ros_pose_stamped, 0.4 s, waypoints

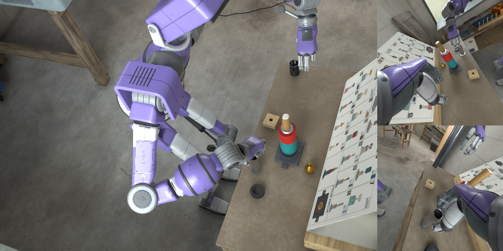R 334 -152 107, 2 3 -100, 34 94 3, 50, tips 15 14 124, 24 80 126, 6 79 125, -10 40 66. L 433 186 240, 0 0 -100, -26 97 1, 39, tips 15 -20 124, 23 -74 126, 6 -74 125, -10 -40 66. Base. Camera 709 -817 1527, -38 42 -82, 91 35 -23
right_pose: {position: {x: 0.3344, y: -0.1523, z: 0.1069}, orientation: {x: 0.173, y: 0.985, z: 0.016, w: 0.006}}
right_gripper: {position: 0.0499}
right_thumb: {thumb_x: 0.0150, thumb_y: 0.0143, thumb_z: 0.1243}
right_index: {index_x: 0.0236, index_y: 0.0798, index_z: 0.1257}
right_middle: {middle_x: 0.0063, middle_y: 0.0786, middle_z: 0.1250}
right_ring: {ring_x: -0.0100, ring_y: 0.0404, ring_z: 0.0660}
left_pose: {position: {x: 0.4332, y: 0.1860, z: 0.2401}, orientation: {x: 0.132, y: -0.991, z: -0.002, w: 0.001}}
left_gripper: {position: 0.0386}
left_thumb: {thumb_x: 0.0147, thumb_y: -0.0200, thumb_z: 0.1241}
left_index: {index_x: 0.0234, index_y: -0.0737, index_z: 0.1259}
left_middle: {middle_x: 0.0063, middle_y: -0.0735, middle_z: 0.1253}
left_ring: {ring_x: -0.0097, ring_y: -0.0402, ring_z: 0.0657}
base: {forward: 0.0000, left: 0.0000, turn_left: 0.000}

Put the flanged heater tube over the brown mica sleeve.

right_pose: {position: {x: 0.3347, y: -0.1516, z: 0.0895}, orientation: {x: 0.174, y: 0.985, z: 0.016, w: 0.007}}
right_gripper: {position: 0.0370}
right_thumb: {thumb_x: 0.0151, thumb_y: 0.0205, thumb_z: 0.1243}
right_index: {index_x: 0.0236, index_y: 0.0706, index_z: 0.1257}
right_middle: {middle_x: 0.0063, middle_y: 0.0716, middle_z: 0.1249}
right_ring: {ring_x: -0.0100, ring_y: 0.0403, ring_z: 0.0653}
left_pose: {position: {x: 0.4331, y: 0.1859, z: 0.2402}, orientation: {x: 0.132, y: -0.991, z: -0.002, w: 0.001}}
left_gripper: {position: 0.0392}
left_thumb: {thumb_x: 0.0148, thumb_y: -0.0195, thumb_z: 0.1246}
left_index: {index_x: 0.0234, index_y: -0.0738, index_z: 0.1259}
left_middle: {middle_x: 0.0063, middle_y: -0.0742, middle_z: 0.1253}
left_ring: {ring_x: -0.0097, ring_y: -0.0402, ring_z: 0.0658}
base: {forward: -0.0001, left: 0.0002, turn_left: 0.000}
